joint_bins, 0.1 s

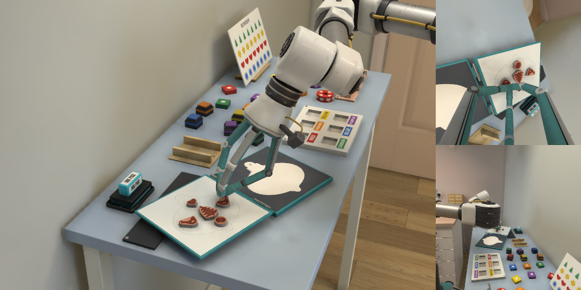R joints 96 25 -93 133 60 -79 84, 513 110 51, 37 29 -88, 81 37 46, 0, tips 0 -1 196, 4 4 199, -3 5 199. Torso joints 252. Base. Camera 169 902 648, 36 -79 -50, -91 -41 0

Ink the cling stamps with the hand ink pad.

128 128 128 128 128 128 128 40 128 119 133 139 135 137 117 134 137 128 128 128 128
